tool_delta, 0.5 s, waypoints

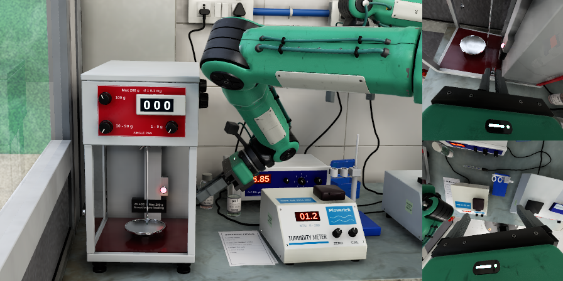R 329 164 1318, 0 100 0, 89 0 46, 110. L -11 383 1225, -80 60 -2, -3 0 100, 13. Camera 498, 0 21 98, 100 -2 0

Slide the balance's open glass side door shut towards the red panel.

R499499499500500500500 L501419500500500500496
